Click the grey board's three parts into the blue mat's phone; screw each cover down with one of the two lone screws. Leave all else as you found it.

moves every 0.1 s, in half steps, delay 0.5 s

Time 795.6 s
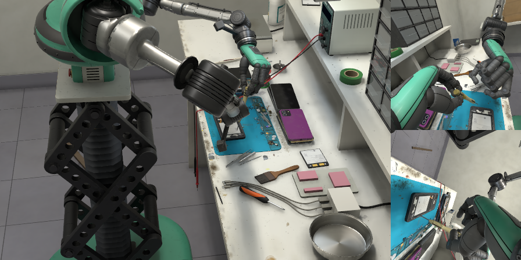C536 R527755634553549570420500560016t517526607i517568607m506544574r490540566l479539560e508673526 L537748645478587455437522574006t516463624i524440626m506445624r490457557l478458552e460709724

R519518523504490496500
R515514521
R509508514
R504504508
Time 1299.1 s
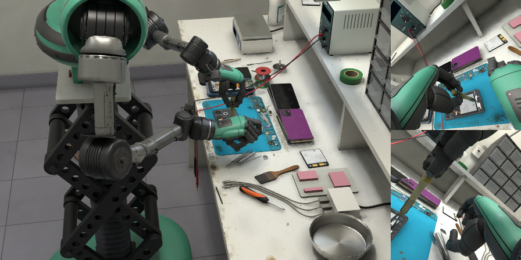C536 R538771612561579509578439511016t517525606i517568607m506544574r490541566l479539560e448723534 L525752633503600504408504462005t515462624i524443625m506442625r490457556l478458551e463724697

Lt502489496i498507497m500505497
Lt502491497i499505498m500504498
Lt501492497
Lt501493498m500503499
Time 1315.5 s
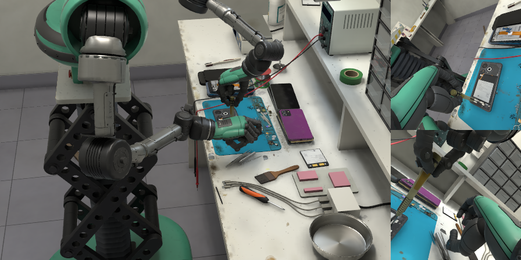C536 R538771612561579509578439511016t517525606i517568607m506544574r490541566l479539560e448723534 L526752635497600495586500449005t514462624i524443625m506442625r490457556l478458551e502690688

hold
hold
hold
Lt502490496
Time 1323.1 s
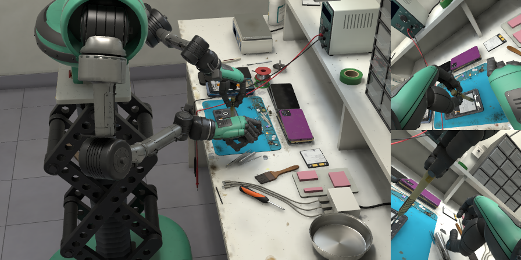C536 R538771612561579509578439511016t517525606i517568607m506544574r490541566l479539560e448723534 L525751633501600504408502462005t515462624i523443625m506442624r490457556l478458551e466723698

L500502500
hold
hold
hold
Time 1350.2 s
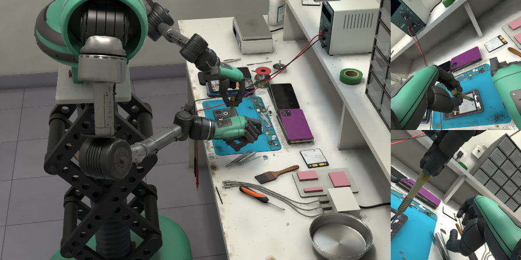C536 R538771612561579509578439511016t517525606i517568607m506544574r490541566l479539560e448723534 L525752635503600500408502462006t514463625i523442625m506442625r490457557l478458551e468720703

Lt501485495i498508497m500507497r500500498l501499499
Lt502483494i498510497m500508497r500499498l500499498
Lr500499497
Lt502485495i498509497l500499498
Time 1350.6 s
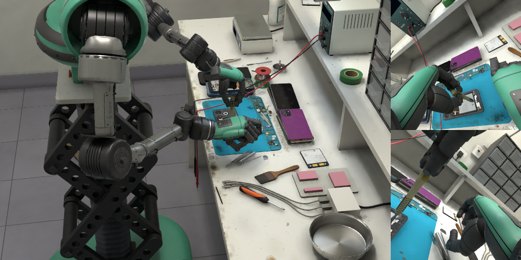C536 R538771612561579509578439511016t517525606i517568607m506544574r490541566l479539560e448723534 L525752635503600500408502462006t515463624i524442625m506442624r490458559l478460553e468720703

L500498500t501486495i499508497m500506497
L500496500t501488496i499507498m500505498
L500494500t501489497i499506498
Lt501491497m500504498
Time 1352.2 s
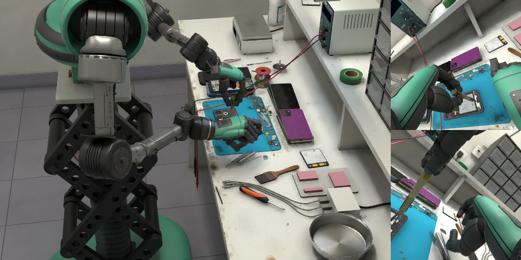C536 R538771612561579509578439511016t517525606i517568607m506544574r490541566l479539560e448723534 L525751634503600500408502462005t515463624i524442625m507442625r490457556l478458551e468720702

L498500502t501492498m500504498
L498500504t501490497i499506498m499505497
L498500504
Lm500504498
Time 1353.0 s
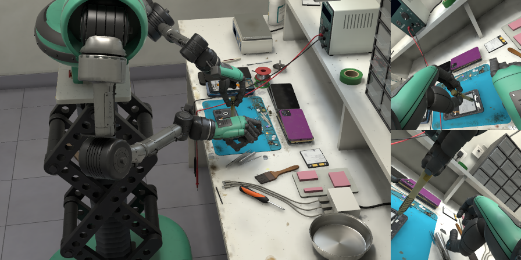C536 R538771612561579509578439511016t517525606i517568607m506544574r490541566l479539560e448723534 L525751635503600500408502462005t515463624i524443625m506443624r490457556l478458551e468720703

hold
hold
hold
hold
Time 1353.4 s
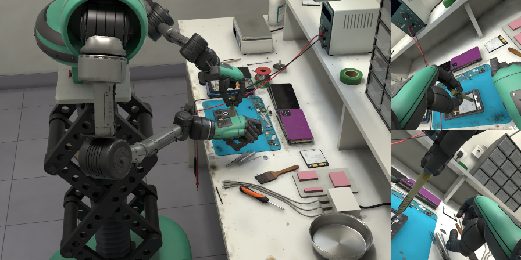C536 R538771612561579509578439511016t517525606i517568607m506544574r490541566l479539560e448723534 L525751634503600500408502462005t515462624i524443625m506442624r490457556l478458551e468720702

L500500502
hold
L500502502
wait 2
L500500500
hold
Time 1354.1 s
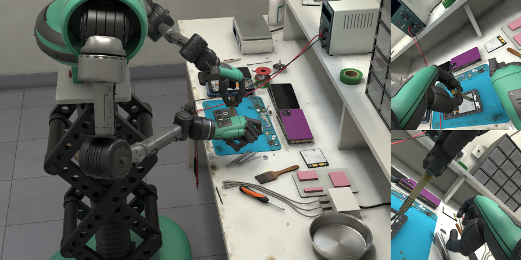C536 R538771612561579509578439511016t517525606i517568607m506544574r490541566l479539560e448723534 L525751634503600500408502462005t515462624i524443625m507442624r490457556l478458551e468720702

hold
hold
hold
L500500500
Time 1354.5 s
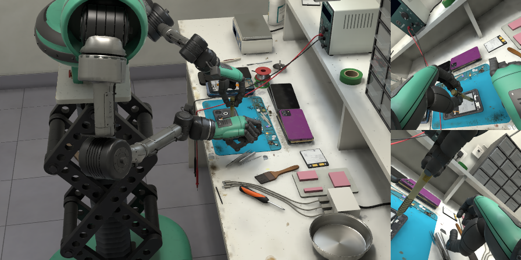C536 R538771612561579509578439511016t517525606i517568607m506544574r490541566l479539560e448723534 L525752634503600500408502462005t515462624i524443625m507442624r490457556l478458551e468720702

hold
hold
hold
hold
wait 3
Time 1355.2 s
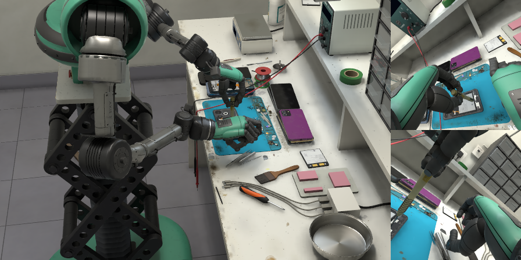C536 R538771612561579509578439511016t517525606i517568607m506544574r490541566l479539560e448723534 L525752634503600500408502462005t515462624i524443625m507442624r490457556l478458551e468720702

hold
hold
hold
hold
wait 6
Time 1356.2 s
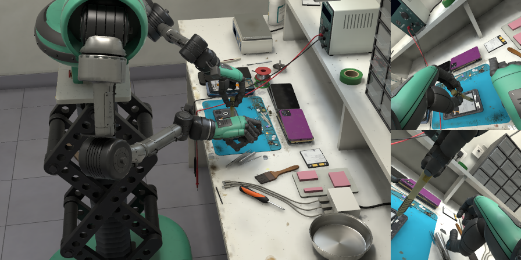C536 R538771612561579509578439511016t517525606i517568607m506544574r490541566l479539560e448723534 L525752634503600500408502462005t515462624i524443625m507442624r490457556l478458551e468720702

hold
hold
hold
hold
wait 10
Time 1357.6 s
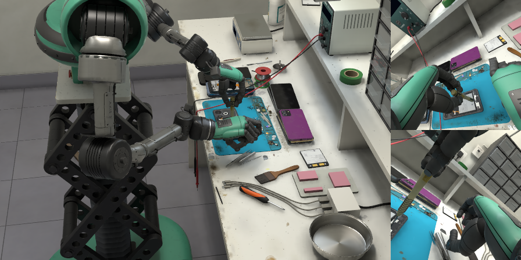C536 R538771612561579509578439511016t517525606i517568607m506544574r490541566l479539560e448723534 L525752634503600500408502462005t515462624i524443625m507442624r490457556l478458551e468720702

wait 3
L498502500
L500504500
L502504502500500502500
L506504502498500506500
L506504502498510506500
L502502502500524504500
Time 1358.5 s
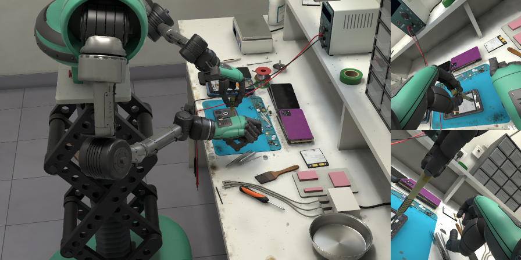C536 R538771612561579509578439511016t517525606i517568607m506544574r490541566l479539560e448723534 L525752634503600500408502462005t515462624i524443625m507442624r490457556l478458551e468720702

L500502502500540502500
L500504500500556500500t502489496
L500502500500564500500
L500502500500566500500
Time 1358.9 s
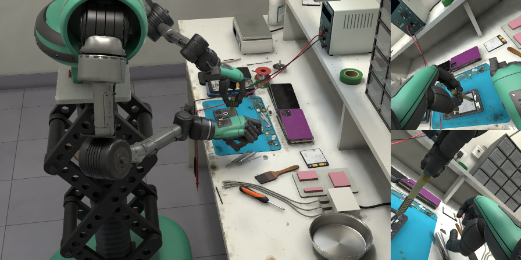C536 R538771612561579509578439511016t517525606i517568607m506544574r490541566l479539560e448723534 L526752634500600499407500462005t515462624i524443625m506442624r490457556l478458551e468720703

L500502500500558500500i498506498
L500504500500546500500t502488496
L498504500500530500500
Li498507498
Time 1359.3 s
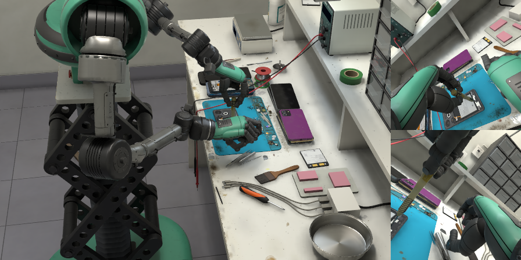C536 R538771612561579509578439511016t517525606i517568607m506544574r490541566l479539560e448723534 L526752634500600499400500494005t515462624i524443625m507442624r490457556l478458551e467715713

hold
hold
L500504500500500502500
hold
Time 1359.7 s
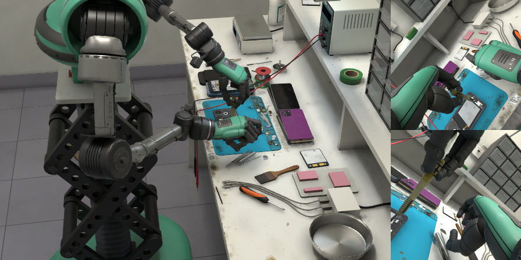C536 R538771612561579509578439511016t517525606i517568607m506544574r490541566l479539560e448723534 L526752634500600500405500532005t515462624i524443625m506442624r490457556l478458551e467710720

hold
hold
hold
Lt501489497i499506498
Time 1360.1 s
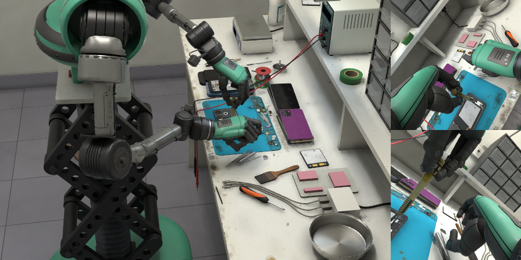C536 R538771612561579509578439511016t517525606i517568607m506544574r490541566l479539560e448723534 L526752634500600499406500535005t515462624i523443625m506442624r490457556l478458551e467710721

hold
hold
Lm499504499
L496504504498500498500t501491497i499505498m500503499
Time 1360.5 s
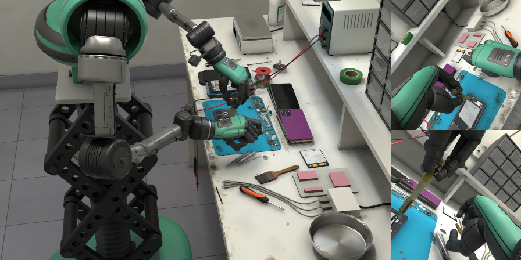C536 R538771612561579509578439511016t517525606i517568607m506544574r490541566l479539560e448723534 L526752634499600499406500535005t515462624i523443625m506442624r490457556l478458551e467710721

L490504508494500492500t501492497
L490504510492510492500m500503499
L496504506496526496500t501493498
L500502504500544500500t501492497
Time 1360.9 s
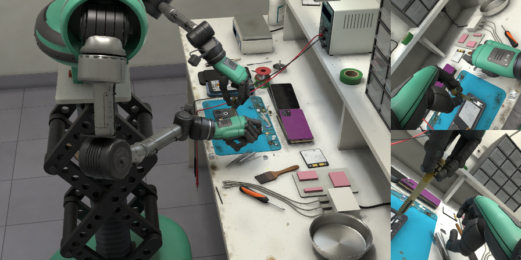C536 R538771612561579509578439511016t517525606i517568607m506544574r490541566l479539560e448723534 L526752634499600499406500535005t515462624i524443625m506442624r490457556l478458551e467710721

L502504502500558500500t502490497i498506498m500504499
L504504502500566500500t502489497
L504502502500568500500
L504504502500568502500t502489496
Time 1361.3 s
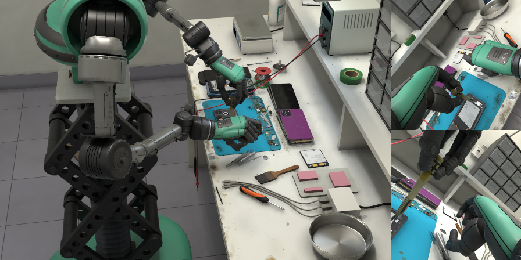C536 R538771612561579509578439511016t517525606i517568607m506544574r490541566l479539560e448723534 L524752635504600495408505540005t515462624i524443625m506442625r490457556l478458551e463707725

L504504502500568502500
L504504502500562500500t501491497i499506498m500503499
L504504500500550500500t501492498
L502502500500532500500t501491497
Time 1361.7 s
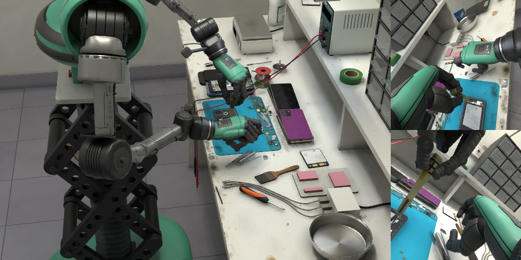C536 R538771612561579509578439511016t517525606i517568607m506544574r490541566l479539560e448723534 L525752635502600495434506575005t515462624i523443625m506442625r490457556l478458551e468698731

hold
hold
L498504498500500502500
hold
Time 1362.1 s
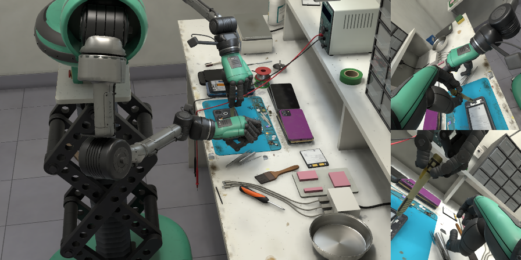C536 R538771612561579509578439511016t517525606i517568607m506544574r490541566l479539560e448723534 L525752635500600494474506596005t515462624i524442625m506442625r490457556l478458551e475693730

hold
hold
L500504502500500500500
L500504502498504500500
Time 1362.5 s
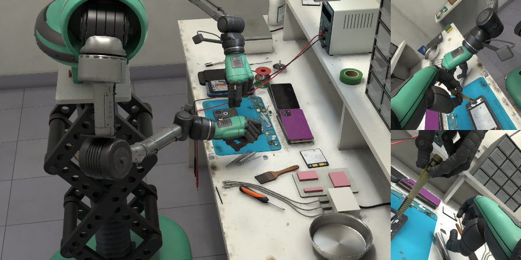C536 R538771612561579509578439511016t517525606i517568607m506544574r490541566l479539560e448723534 L526752635500600494483506598005t515462624i524443625m506442625r490457556l478458551e475693729

L500504502498516500500
L500504500500530500500
L502504500502546500500
L504504500502556500500
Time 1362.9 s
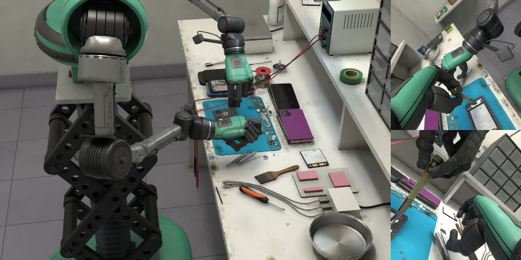C536 R538771612561579509578439511016t517525606i517568607m506544574r490541566l479539560e448723534 L526752635499600494483506598005t515462624i524443625m506442625r490457556l478458551e475693729

L504504498500558502500
L502504498500558502500
L502504498500560500500
L502504498500560500500m500504498
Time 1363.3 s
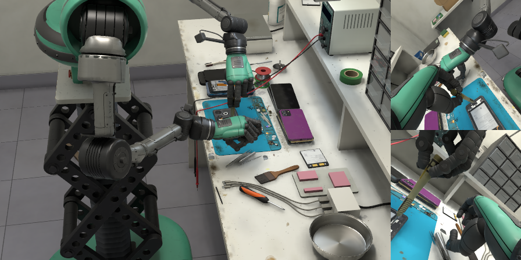C536 R538771612561579509578439511016t517525606i517568607m506544574r490541566l479539560e448723534 L526752635499600493499507600005t515462624i524443625m506442625r490457556l478458551e478694727

L502504498502560500500
L500504498502558500500
L500504498502548500500t501490497
L500504498502534500500i499507498
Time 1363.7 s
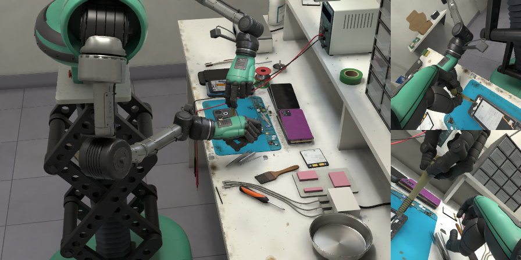C536 R538771612561579509578439511016t517525606i517568607m506544574r490541566l479539560e448723534 L526752635496600494540507591005t515462624i524443625m506442625r490457556l478458551e486694718

L500504500500518500500
hold
hold
L500504500
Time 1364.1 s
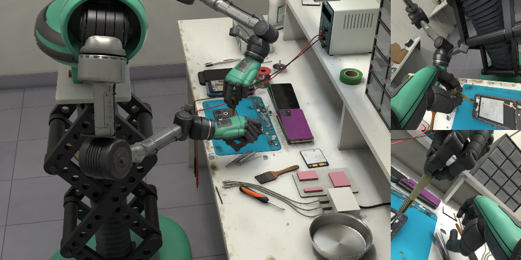C536 R538771612561579509578439511016t517525606i517568607m506544574r490541566l479539560e448723534 L527752635494600495574507567005t515462624i524443625m506442625r490457556l478458551e494694707

L500504500
L500504506498500500500t501491498i498505498
L500504510496502498500
L500504508496514498500t501492497
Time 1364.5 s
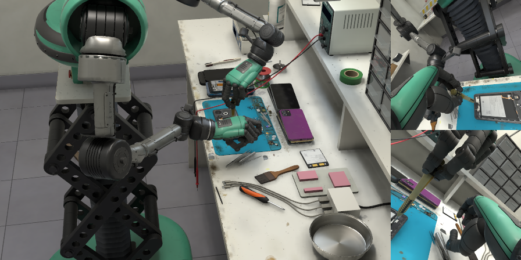C536 R538771612561579509578439511016t517525606i517568607m506544574r490541566l479539560e448723534 L527752634494600496581507558004t514462624i524443625m506442625r490457556l478458551e495693705

L500504502498528498500t501492497i499505498m500503499
L502504498500544500500t501493498i499504499
L502504496502554500500i499504498
L504504496502560500500t501490497i499506498m500504499
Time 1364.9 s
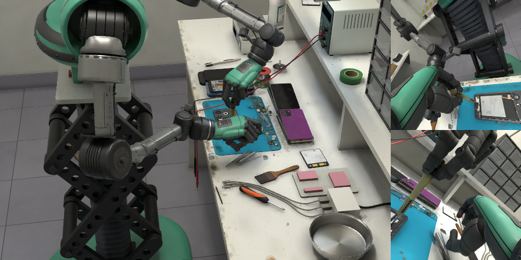C536 R538771612561579509578439511016t517525606i517568607m506544574r490541566l479539560e448723534 L527752635494600495581508558005t514462624i524443625m506442625r490457556l478458551e494693706

L502504498500562500500
L502504498500562500500t501491497i499505499
L502502498502562500500
L500502496502562500500t501492497
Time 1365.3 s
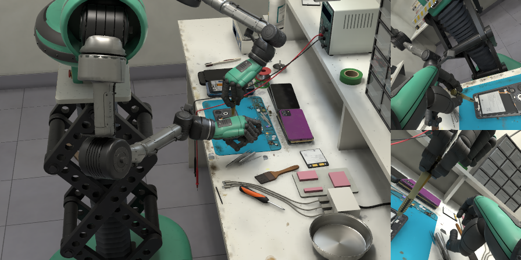C536 R538771612561579509578439511016t517525606i517568607m506544574r490541566l479539560e448723534 L527752635494600494593508536005t514462624i524443625m506442625r490457556l478458551e498692699

L500502496502560500500t501493498m500503499
L500502496500550500500i499504498m500502499
L500502498500538500500t501493498
L500502500502522500500
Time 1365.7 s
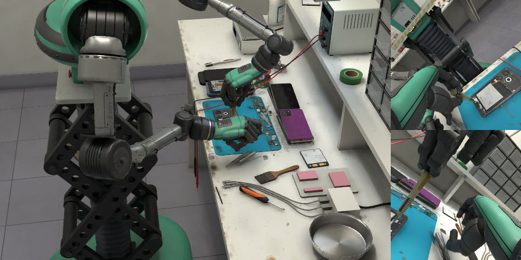C536 R538771612561579509578439511016t517525606i517568607m506544574r490541566l479539560e448723534 L528752635492600497599507492005t514462624i524443625m506442625r490457556l478458551e502689688

Lt502492498m500503499
L500502500t502490497i499505498
L500502500500500500500m500504498
hold
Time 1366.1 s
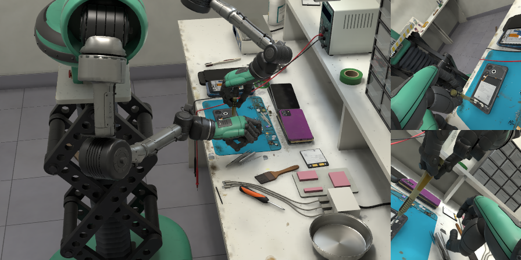C536 R538771612561579509578439511016t517525606i517568607m506544574r490541566l479539560e448723534 L528752634491600500589507455005t514463624i524443625m506442625r490457556l478458551e504688682

L500498500
L500496500t501490497
L500496500500490500500i498506498e506486504
L498496502502468500500t501489496e507478514
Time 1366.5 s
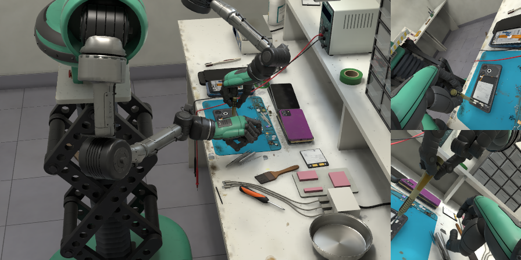C536 R538771612561579509578439511016t517525606i517568607m506544574r490541566l479539560e448723534 L528752634491600501586508449005t515462624i524443625m506442625r490457556l478458551e504687681

L500498504504444498500e505484528
L500498504504420498500
L498498504504406498500
L498498504504402498500i499507498m500505498e476514579
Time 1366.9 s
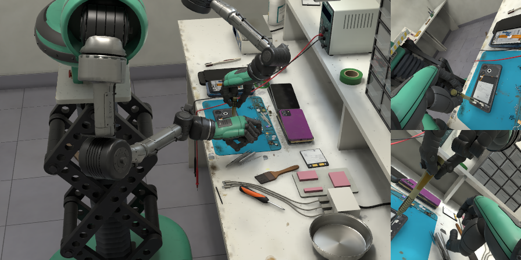C536 R538771612561579509578439511016t517525606i517568607m506544574r490541566l479539560e448723534 L528752634491600501586508450005t515462624i524443625m506442624r490457556l478458551e504686682

L496500504504402498500t502489496
L496498504504402498500
L496498504502402498500
L496498502502400498500
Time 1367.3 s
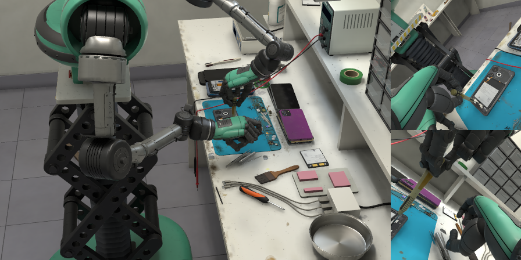C536 R538771612561579509578439511016t517525606i517568607m506544574r490541566l479539560e448724534 L528751634492600500600508494005t515462624i524442625m506442624r490457556l478458551e503686691

L496498502502400496500
L494498502502402496500t501490497
L494498500502402496500
L494498498502402498500
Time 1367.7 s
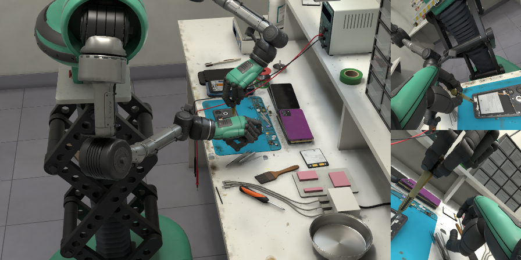C536 R538771612561579509578439511016t517525606i517568607m506544574r490541566l479539560e448723534 L527751635494600499578505562005t515462624i524443625m506442624r490457556l478458551e495689709

L494498496500402496500e440526533
L494500496500404496500i498505498m499504499e433558513
L496500498502404496500t502491497
L498498498502402496500
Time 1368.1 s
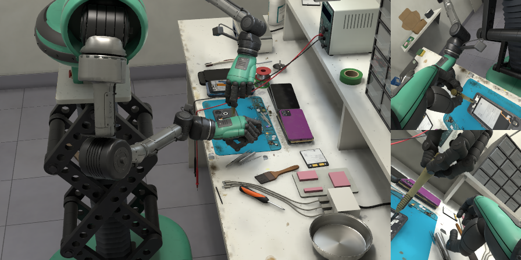C536 R538771612561579509578439511016t517525606i517568607m506544574r490541566l479539560e448723534 L526751636496600499516502599005t515462624i524443625m506442624r490457556l478458551e483690725

L500498496502402496500
L500500496502400496500t501491497
L500500496502400496500
L500498496502400496500
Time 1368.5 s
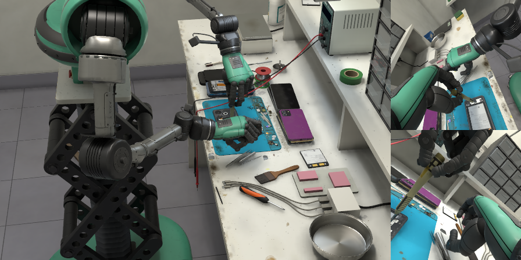C536 R538771612561579509578439511016t517525606i517568607m506544574r490541566l479539560e448723534 L525751635498600499448500585005t515462624i524443625m506442625r490457556l478458551e471698729

L500500496502406496500
L500500496502424498500
L498500498502446500500e509522440
L498500500502472500500
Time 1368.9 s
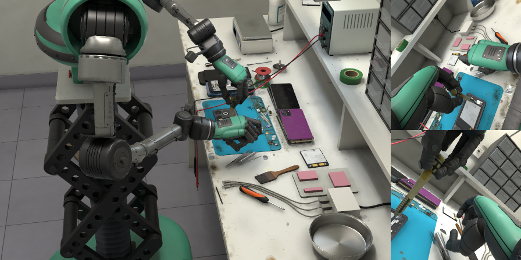C536 R538771612561579509578439511016t517525606i517568607m506544574r490541566l479539560e448723534 L525751634500600499404500529005t515462624i523443625m505442625r490457556l478458551e467711719

hold
L500500502502500500500
hold
hold
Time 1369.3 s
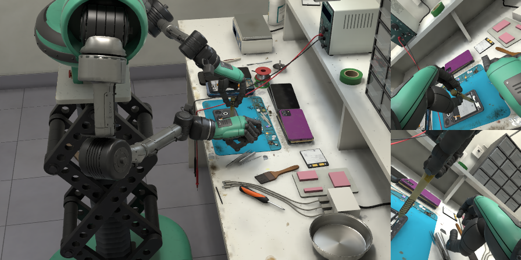C536 R538771612561579509578439511016t517525606i517568607m506544574r490541566l479539560e448723534 L525751634502600500405502469005t515462624i523443625m505442625r490457556l478458551e468720703

L504500504
L506500506
L504500506
hold
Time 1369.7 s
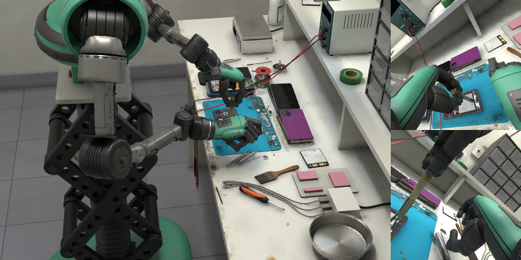C536 R538771612561579509578439511016t517525606i517568607m506544574r490541566l479539560e448723534 L525751634502600501408502462005t515462624i523443625m505442625r490457556l478458551e468720701

hold
hold
L500498496t500492497
L500498494
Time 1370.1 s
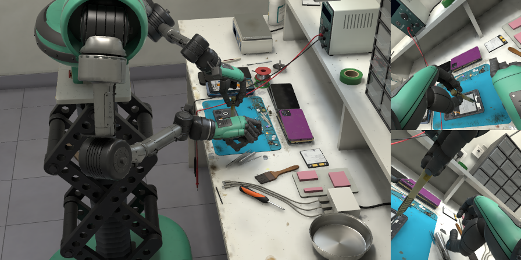C536 R538771612561579509578439511016t517525606i517568607m506544574r490541566l479539560e448723534 L526752635502600501408502462005t515462624i523443625m505442625r490457556l478458551e468720702

hold
Lt501490497
Lt501488497i499506498m501504498
Lm500505498
hold
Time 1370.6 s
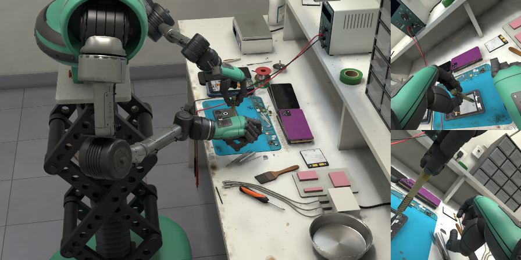C536 R538771612561579509578439511016t517525606i517568607m506544574r490541566l479539560e448723534 L526751634502600501408502462005t514463624i523443625m505442625r490457556l478458551e468720702

L496500500502500496500t501490497m500504498
L492500498504500492500t500492497i499505498
Lt500494498i499504499m500503499
Lt500495498m500502499
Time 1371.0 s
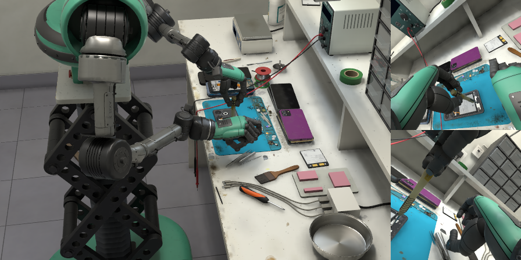C536 R538771612561579509578439511016t517525606i517568607m506544574r490541566l479539560e448723534 L526751634502600501408502462005t514462624i523443625m506442625r490457556l478458551e468720701

Li499503499l500501501
Lr500500501
Lm500503499
Lt501492498i499504499
